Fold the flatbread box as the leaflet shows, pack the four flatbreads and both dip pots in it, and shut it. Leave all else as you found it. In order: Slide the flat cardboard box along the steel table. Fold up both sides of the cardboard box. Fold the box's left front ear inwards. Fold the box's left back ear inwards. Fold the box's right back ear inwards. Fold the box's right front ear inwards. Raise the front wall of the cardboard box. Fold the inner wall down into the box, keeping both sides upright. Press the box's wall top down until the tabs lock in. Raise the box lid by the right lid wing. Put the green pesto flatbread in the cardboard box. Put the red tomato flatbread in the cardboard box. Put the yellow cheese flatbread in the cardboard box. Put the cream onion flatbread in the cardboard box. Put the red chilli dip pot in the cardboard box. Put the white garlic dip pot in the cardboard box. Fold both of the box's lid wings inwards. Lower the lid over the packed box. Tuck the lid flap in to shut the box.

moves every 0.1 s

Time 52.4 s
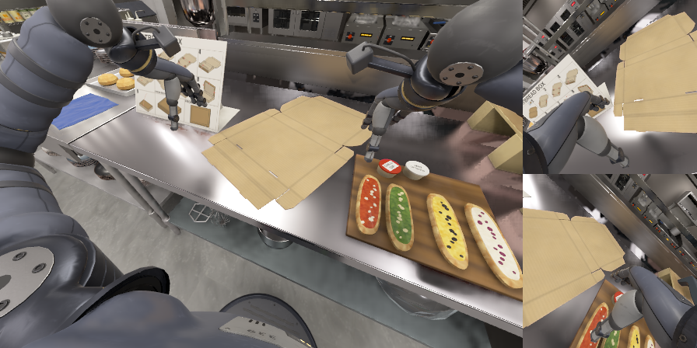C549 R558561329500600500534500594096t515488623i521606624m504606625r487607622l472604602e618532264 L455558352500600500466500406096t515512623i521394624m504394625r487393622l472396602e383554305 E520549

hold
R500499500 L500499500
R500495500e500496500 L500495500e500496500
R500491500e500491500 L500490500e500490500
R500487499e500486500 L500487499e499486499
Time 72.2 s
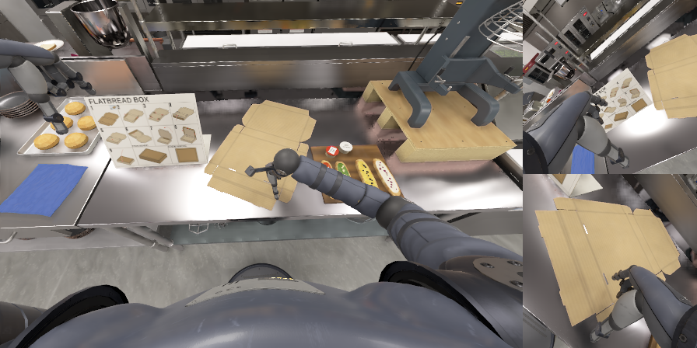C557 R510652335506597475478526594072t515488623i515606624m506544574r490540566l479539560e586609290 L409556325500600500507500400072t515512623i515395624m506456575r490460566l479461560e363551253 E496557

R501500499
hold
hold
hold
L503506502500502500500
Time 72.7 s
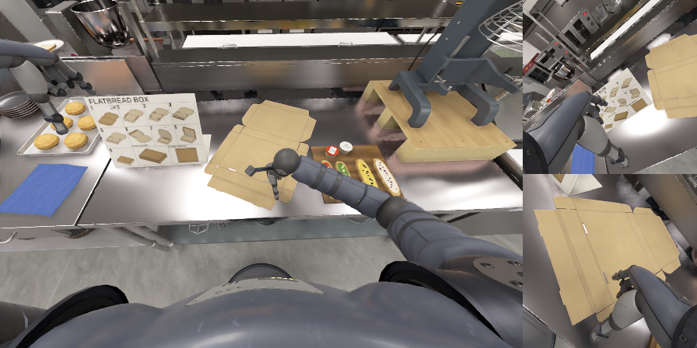C557 R510652335506597475479526594072t515488623i515606624m506544574r490540566l479539560e586610290 L409556325500600500507500400072t515512623i515395624m506456575r490460566l479461560e363551253 E496557

L507515504499504501500
L511526507498508501500
L516536511497512501500
L519543513497513501500
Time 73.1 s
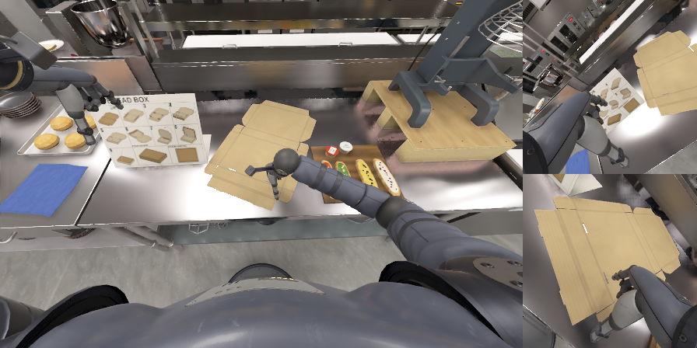C557 R510652335506597475479526594072t515488623i515606624m506544574r490540566l479539560e586610290 L415569329498600496493496400072t515512623i515395624m506456575r490460566l479461560e363554253 E496557

L521546515497514502500
L521547515497515502500
L521547515497515501500
L520546515497515501500
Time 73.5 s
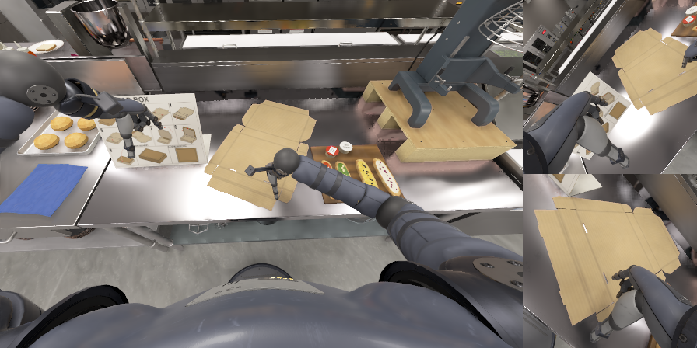C557 R510652335506597475479526594072t515488623i515606624m506544574r490540566l479539560e586610290 L423587334495600492473491404072t515512623i515395624m506456575r490460566l479461560e366562259 E496557

L520546516497515502500
L521546517497515502500
L522546517497515502500e513518520
L521545517497515502500
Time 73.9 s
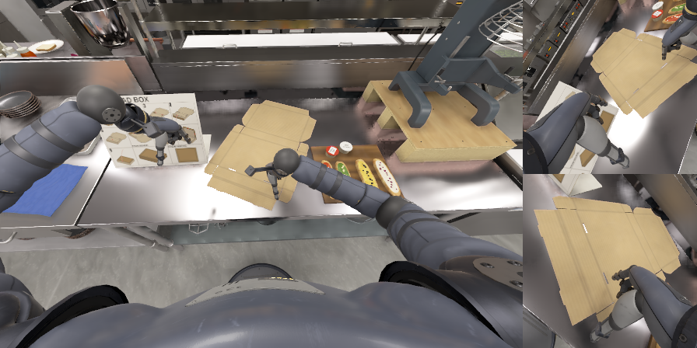C557 R510652335506597475479526594072t515488623i515606624m506544574r490540566l479539560e586610289 L433610342489599488450484415072t515512623i515395624m506456575r490460566l479461560e371571268 E496557

R500500500 L521544517498515501500
L522545517497515501500
L522545517497514502500
L522545518498514502500
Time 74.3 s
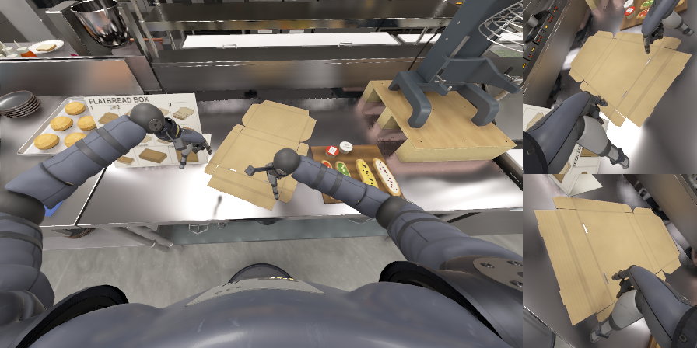C557 R510652335506597475479526594072t515488623i515606624m506544574r490540566l479539560e586610290 L441628349484598486434479428072t515512623i515395624m506456575r490460566l479461560e381580278 E496557

L522544518498514501500
L521542517497513501500
L520538515498512501500
L515529511499509501500
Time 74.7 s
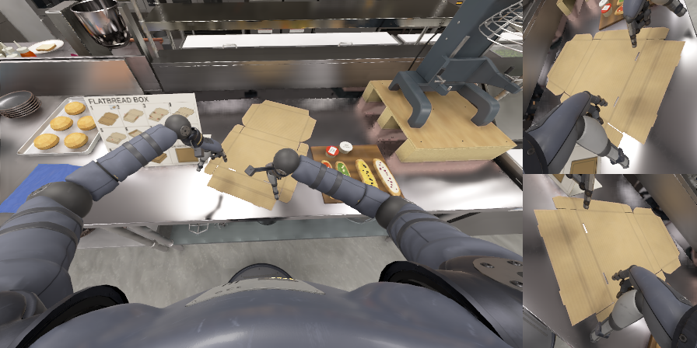C557 R510652335506597475479526594072t515488623i515606624m506544574r490540566l479539560e586610289 L451649357479597486420475445072t515512623i515395624m506456575r490460566l479461560e394588287 E496557

L509518508500505501500
L504508503500503501500
L501502500
hold
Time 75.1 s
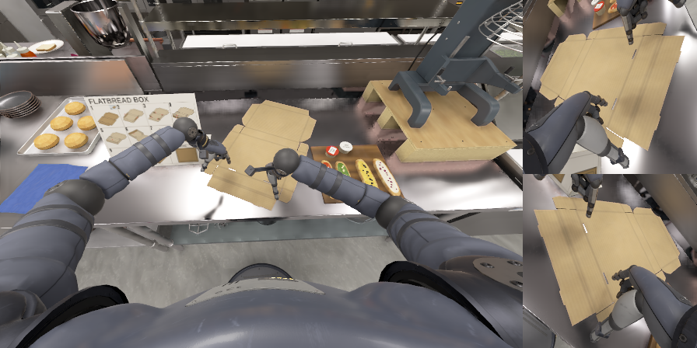C557 R510652335506597475479526594072t515488623i515606624m506544574r490540566l479539560e586610290 L453652359478597486419474448072t515512623i515395624m506456575r490460566l479461560e398590290 E496557

hold
hold
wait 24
R500510500 L500510500
R501521500 L501521501
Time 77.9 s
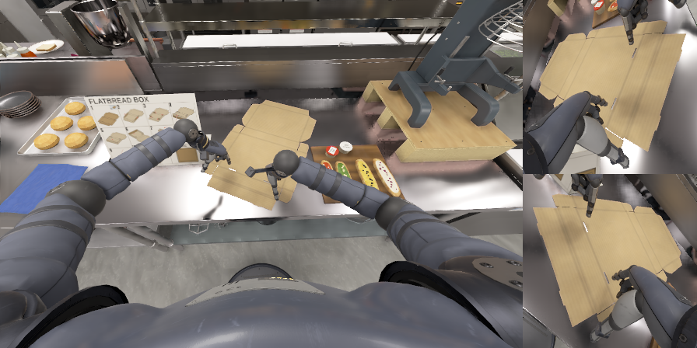C557 R510655335506597475479526594072t515488623i515606624m506544574r490540566l479539560e586610289 L453655359478597486419474448072t515512623i515395624m506456575r490460566l479461560e399590290 E496557

R501523500 L501524501
R500520501 L500520501
R500514500 L500514500
R500509500 L500509499
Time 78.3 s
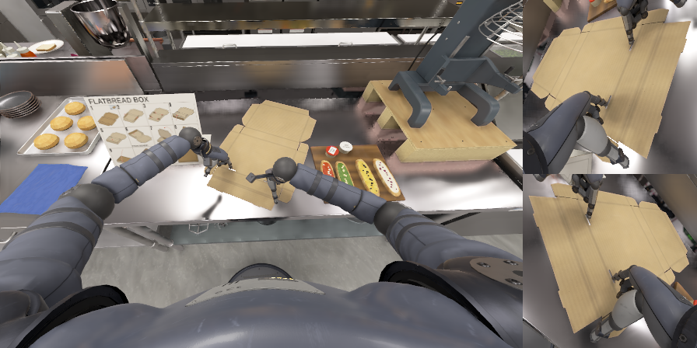C557 R510662335505597475479525594072t515488623i515605624m506544574r490540566l479539560e585612287 L453662359478597486419474448072t515512623i515395624m506456575r490460566l479461560e402594290 E496557

L500504500
hold
Ri501501500 Li501500500
hold
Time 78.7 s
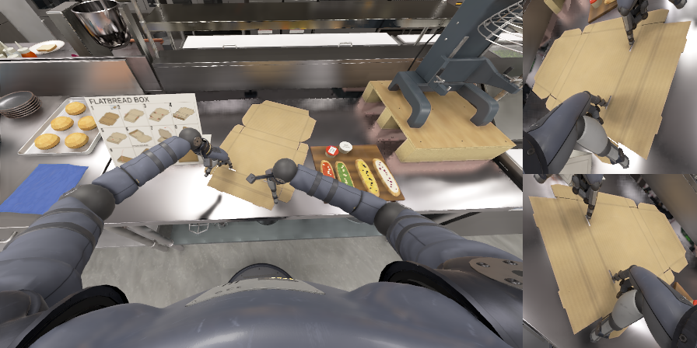C557 R510662336505597477479524595071t515488623i515604624m506544574r490540566l479539560e585612287 L453663360479597487418475448071t515512623i515395624m506456575r490460566l479461560e402594290 E496557

R501505500 Li501499500
R502505497498498499500 L498503496i501498500
R506505493498495499500i501502499 L497503489
R509504486498491499500 L496502480499499501500i502500500e484498489
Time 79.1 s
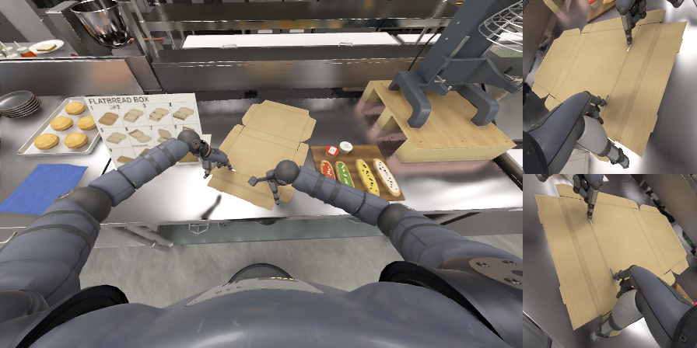C557 R512662334507597477474524594073t515488623i515608623m506544574r490540566l479539560e587612285 L453663356479597487419475447072t515512623i514393623m506456575r490460566l479461560e400594288 E496557

R513503479497487499500 L496501470
R515502475497485499500 L497501462
R516502473498484499500i501498501 L499501458i501501500
R515502474498483499500 L501501457
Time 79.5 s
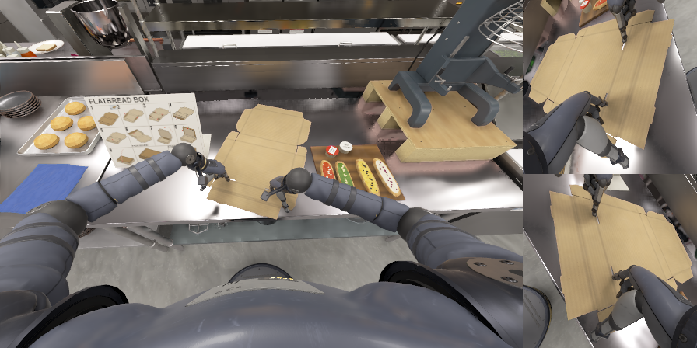C557 R517662324512597479453524585073t515488623i516607623m506544574r490540566l479539560e596609282 L452662340479597487419475447071t515512623i516396624m506456575r490460566l479461560e391594280 E496557

R515502474498483499500 L502501457
R515503474498483499500i500498501 L503502458499501500500
R514503474498483499500i500497501e521486493 L504502459499502500500i501497499
R514502474498484499500 L505501459498503501500i501496499
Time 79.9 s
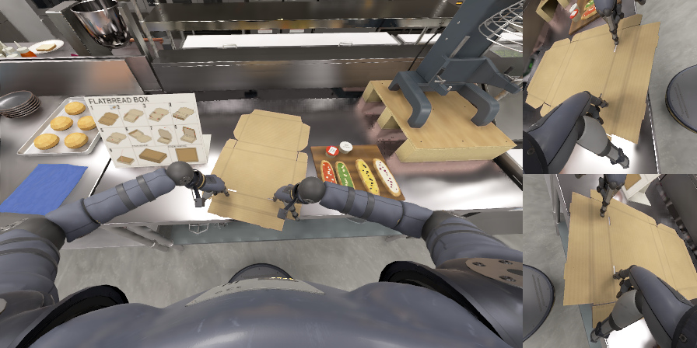C557 R523662315517597482436524573074t515488623i515609622m506544574r490540566l479539560e606604278 L453663325479597488418476448070t515512623i516397625m506456575r490460566l479461560e383594270 E496557

R515502475498484499500i501494502 L505501459498503501500i501495498
R514502475498484499500 L506502459499502501500
R514502475499484499500i502493503 L507501460499503501500i500498499
R513502475498485499500 L506501461499503501500
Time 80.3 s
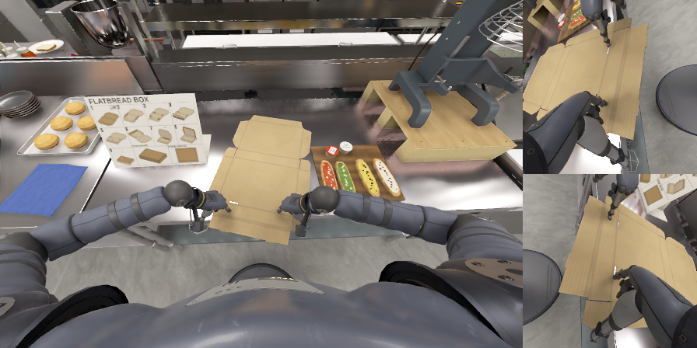C557 R529662304521597488419524553073t515488623i514608623m506544574r490540566l479539560e614599274 L457663306478597488416475452072t515512623i515395624m506456575r490460566l479461560e380594262 E496557

R512502477498487499500i502493503 L506501464499502500500
R510502480499489499500 L505500469499502500500
R509501483499490499500 L505500475499502501500
R508500488498491499500i502496502 L503499482499503501500
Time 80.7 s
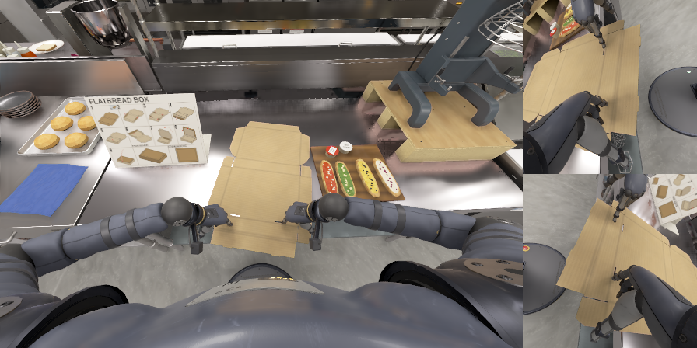C557 R533662297523597491411524540071t515488623i515604624m506544574r490540566l479539560e619594271 L459662294477597488415475455072t515512623i516394624m506456575r490460566l479461560e378595257 E496557

R506497495498493499500 L500495492499504500500e497494501
R505493500499494499500 L497493499500504500500e496492504
R504491502500496499500i500502499 L497491501500503500500i500498499
R502492501500498499500i499505498 L498492501500502500500i500499500
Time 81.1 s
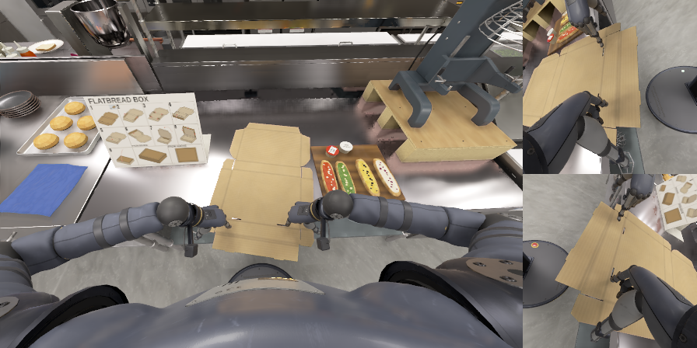C557 R535660296524597491409526533069t515488623i517599626m506544574r490540566l479539560e620591271 L458659292477597489412474459071t515512623i516396624m506456575r490460566l479461560e376592257 E496557

R500496500500499500500i499506498
R500499500
L500500500
hold
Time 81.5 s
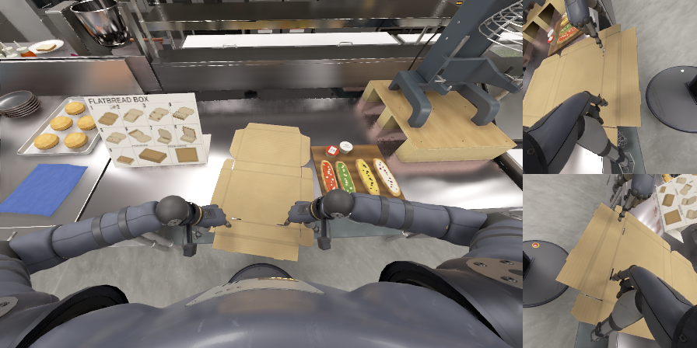C557 R535659296524597492409526532071t515488623i516604624m506544574r490540566l479539560e621591271 L458658293477597490412474460072t515512623i516395624m506456575r490460566l479461560e376591258 E496557

R499500500i500502499 L501500504
R497501500 L505501512
R495501500 L508501519
R494502500 L509502521
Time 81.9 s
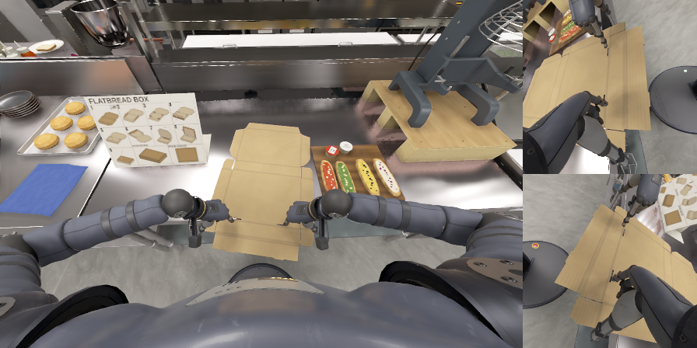C557 R533659296524597492409526532070t515488623i516602625m506544574r490540566l479539560e620592272 L460659299477597490412474460072t515512623i516395624m506456575r490460566l479461560e378593261 E496557

R495504500 L507504517
R498506500 L503506508
R499507499 L500508501
R500507499 L500508499
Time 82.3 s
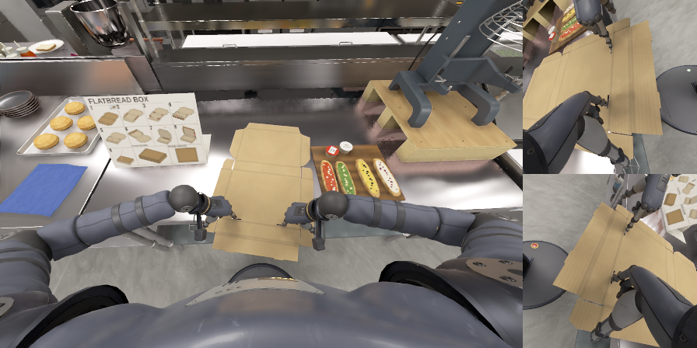C557 R532662296524597492409526532070t515488623i516602625m506544574r490540566l479539560e618594272 L461662302477597489412474460072t515512623i516395624m506456575r490460566l479461560e381595264 E496557

R500506499 L500506499
L500504500
Ri500505498 L499503500i500499500
Ri500506498
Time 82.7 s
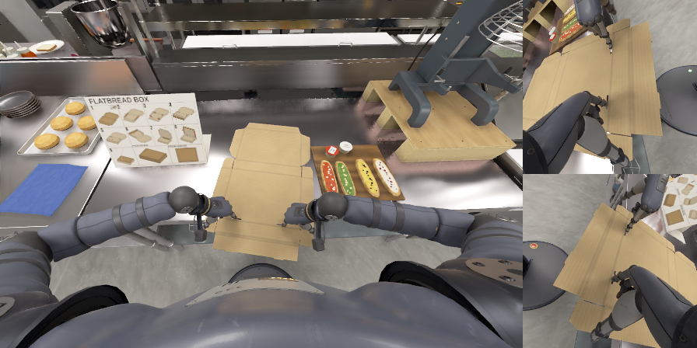C557 R532662297523597492409525532070t515488623i515601625m506544574r490540566l479539560e618594272 L462662302478597490412475460071t515512623i515395624m506456575r490460566l479461560e381595264 E496557

Ri500507498
Ri500508497 L499503499i500498499
L498503497
R500502501i500507498 L497502495i500497499
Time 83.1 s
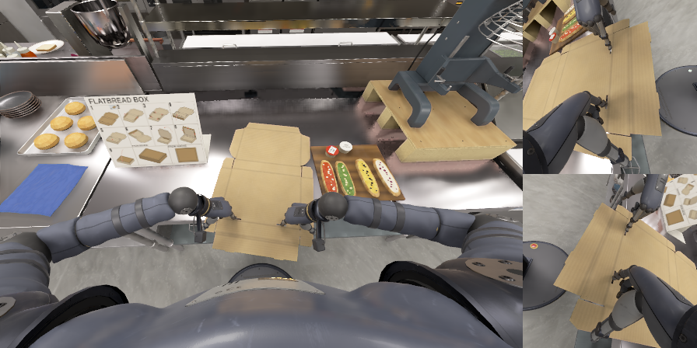C557 R532662296523597492409525532072t515488623i515606623m506544574r490540566l479539560e618594272 L461663301478597490412476459071t515512623i514395624m506456575r490460566l479461560e380595263 E496557

L497502493
R499502501 L496502490
Ri500503499 L496501488i502500500
R499502500i500503499 L496501486i503502501
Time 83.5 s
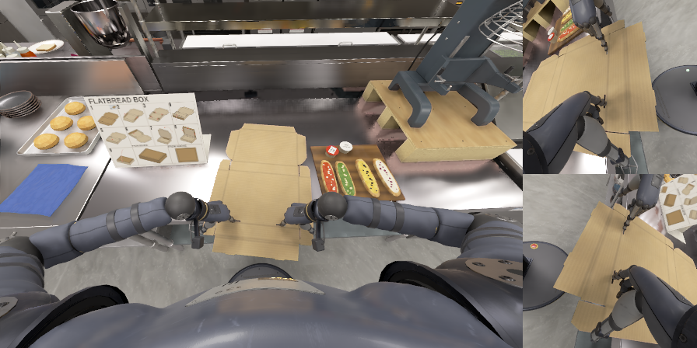C557 R532662296523597492409525532073t515488623i516608623m506544574r490540566l479539560e618594272 L460663297477597490412475459073t515512623i514393623m506456575r490460566l479461560e379595261 E496557

R499502500i500502499 L497501486
R499502500 L497501487499501501500
Ri500499500 L497501489i502499500
R501500500 L497499493
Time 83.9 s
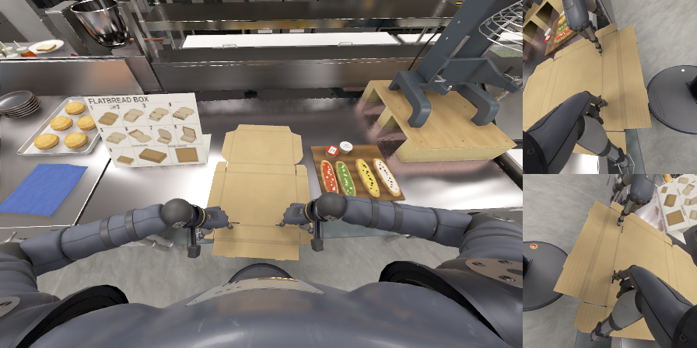C557 R531662296523597492409525532073t515488623i516607623m506544574r490540566l479539560e618595272 L459663293477597490412475460072t515512623i515395624m506456575r490460566l479461560e377594257 E496557

R502495500i499500500 L497495497
R503492500 L497491500
R503491500 L498490501i499500500
R502492500i501500500 L499492500
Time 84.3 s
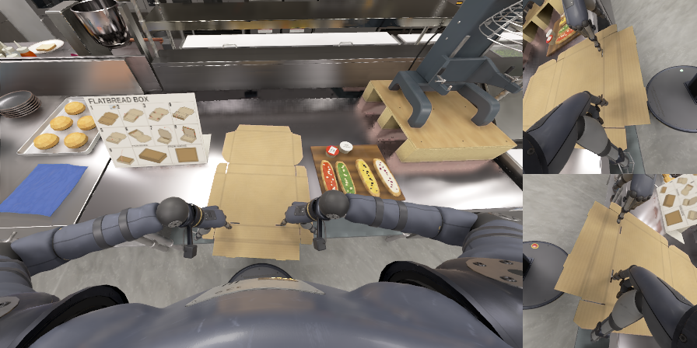C557 R532659296524597492409526532073t515488623i515607623m506544574r490540566l479539560e619593272 L458659292476597490412474460072t515512623i516394624m506456575r490460566l479461560e376592257 E496557

Ri500499500
hold
hold
hold
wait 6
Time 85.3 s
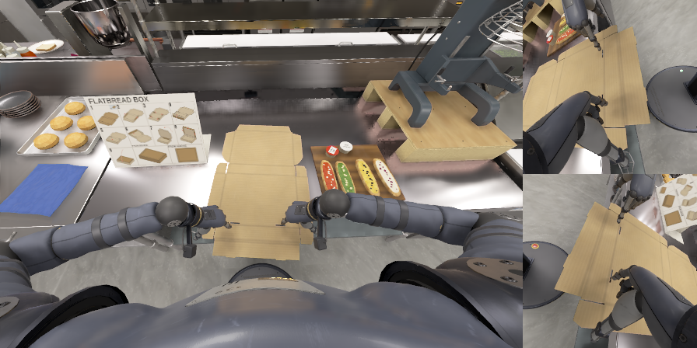C557 R532659296524597492409526532072t515488623i515606623m506544574r490540566l479539560e619593272 L458659292476597489412474460072t515512623i516394624m506456575r490460566l479461560e376592257 E496557

R498501500 L504501507
R497503499 L507503514
R498505499 L506505513
R499506500 L505506508
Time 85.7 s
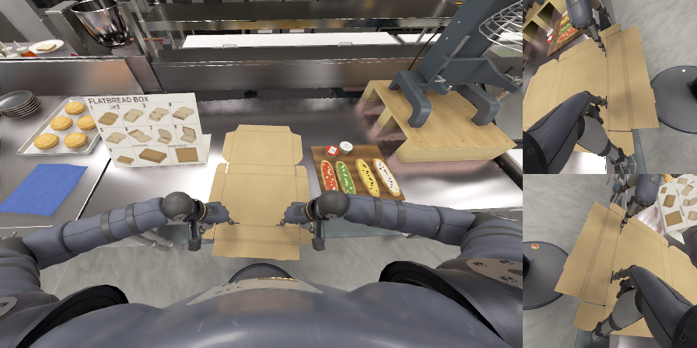C557 R531660296524597492409526532072t515488623i515606623m506544574r490540566l479539560e618594272 L460660296476597489412474460072t515512623i516394624m506456575r490460566l479461560e378594260 E496557

R499507500 L502508504
R499507499 L500509501
R500505499 L499506498
L499503496
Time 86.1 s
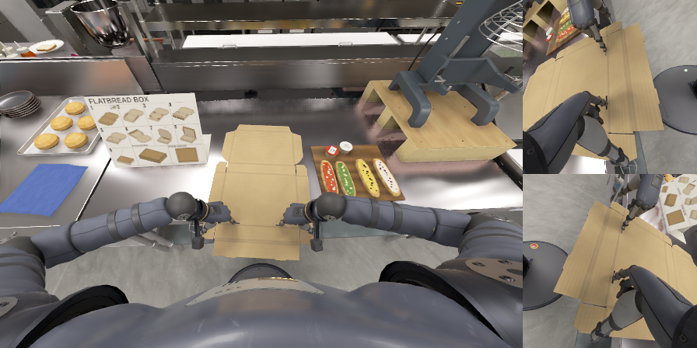C557 R531662296524597492409525532072t515488623i514605623m506544574r490540566l479539560e617595272 L461663297477597490412475460072t515512623i515394624m506456575r490460566l479461560e379595261 E496557

Ri501501500 L498502494
L498502493i501501501
Ri501501500 L498502491
Ri501501500 L498502489i501503501
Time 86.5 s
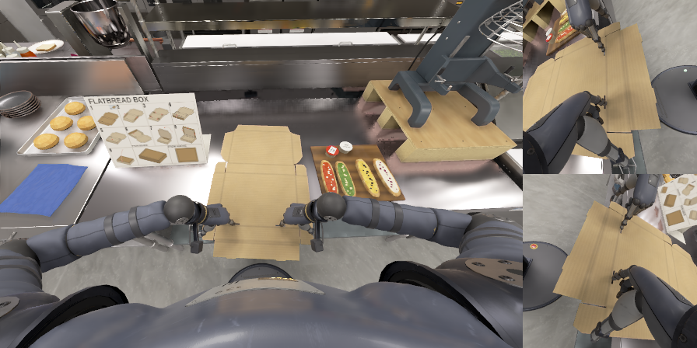C557 R531662296523597492409525532072t515488623i515605624m506544574r490540566l479539560e617595272 L460663295477597490412475460073t515512623i514392623m506456575r490460566l479461560e378595259 E496557

L497502490i502504502
Ri500501499 L497501492
R502497500 L497497495i502505502
R503493500 L497492498i502505502
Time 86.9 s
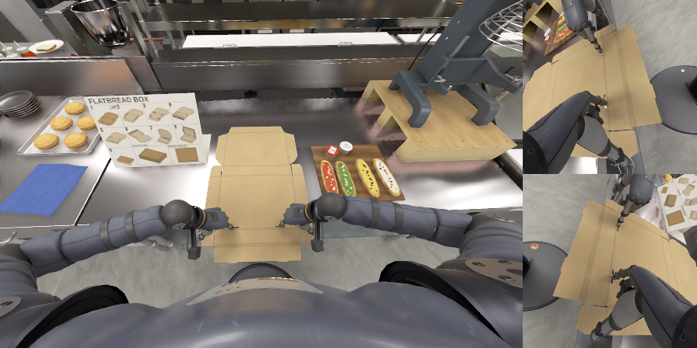C557 R531662296524597492409525532072t515488623i516606623m506544574r490540566l479539560e618594272 L459662292477597490412475460072t515512623i515394623m506456575r490460566l479461560e377594257 E496557

R502491500i499500500 L497490500
R502492500 L498490500i500499500
R501495500 L499494500i499498499
hold
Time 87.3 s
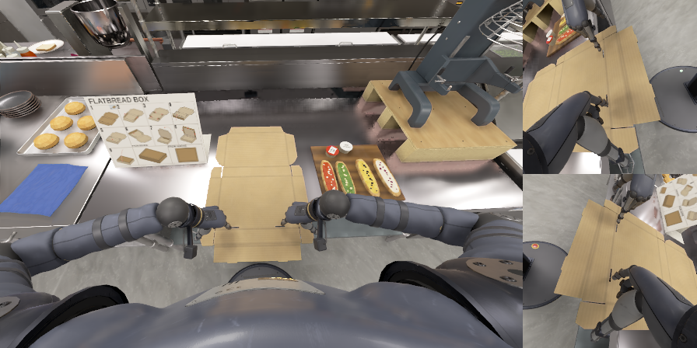C557 R532659296524597492409526532072t515488623i515606623m506544574r490540566l479539560e619593272 L458659292476597489412474460071t515512623i516396624m506456575r490460566l479461560e376592257 E496557

hold
hold
hold
hold
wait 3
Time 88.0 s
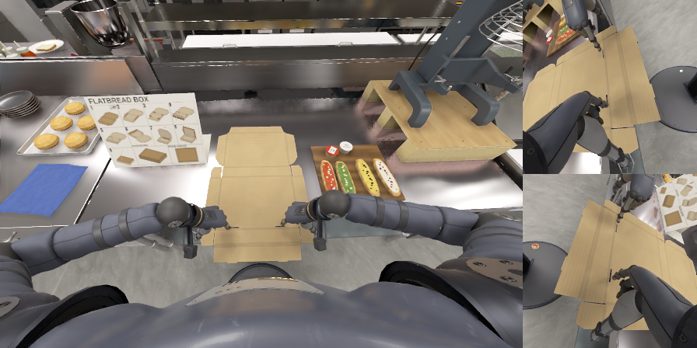C557 R532659296524597492409526532072t515488623i515606623m506544574r490540566l479539560e619593272 L458659292476597489412474460070t515512623i515398625m506456575r490460566l479461560e376592257 E496557

R503500502500499502500t500507501i500485502 L497500502500501498500t500493501i500507500
R506500504501497504500t500512501i500481497 L494501504501503496500t500489501i500511500
R511502506502495506500t500512501i500484494 L490502507502506494500t500487501i500511499
R514503507502493508500t500511498i501487484 L487503509502508492500t500489497i500511489
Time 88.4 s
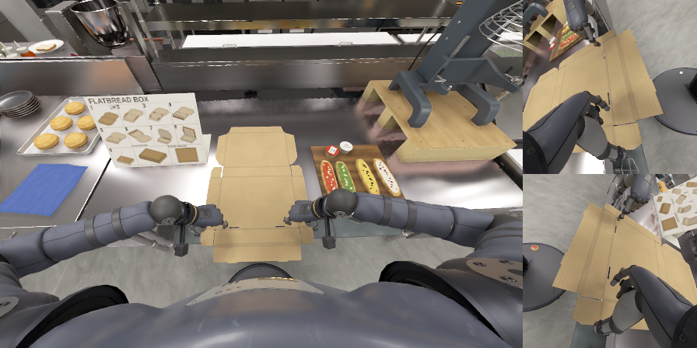C557 R535659298518598495406519527050t515500624i515585619m506544574r490540566l479539560e622589270 L455659294483598493408481466051t515500624i515411625m506456575r490460566l479461560e374589255 E496557

R517504509502492511500t500511491i500496492 L485503511503509489500t500489491i500512482
R518504511502491513500t501513483i500496492 L483504513504510487500t500487483
R518505510502491514500t501512491i500498500 L482505513504510486500t501485492i500504502m500500499r500500499l500500499
R516506509503491514500t500512501i502486494m500500498r500501498l500500498 L483506511503510486500t499499497i500500499l500501500
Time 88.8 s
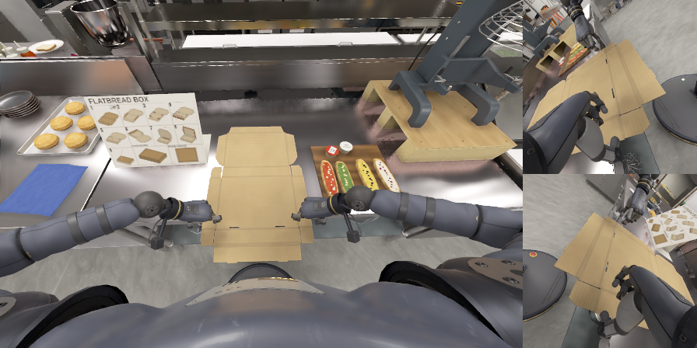C557 R542661302499600499401499514030t516516612i516579611m506544574r490540566l479539560e628580266 L449661300502600499402501479029t516483612i515421613m506456574r490460566l478461559e369582252 E496557

R513506507503492514500t499499499i500499497m500499500r500501500l501500500 L487507508503509487500t499499499i500502498
R510507504502493514500t499500498i499500500 L491507505503508487500t500491496i502512492m500500498r500500498l501500498
R506510501501494514500t500496493i499506500m500500501r500500501l500500501 L495509502503507486500t500501497i500499498m500500501r500500501l501500500
R501512500501495514500 L499512500502506485500t501502496m500500501r500500501
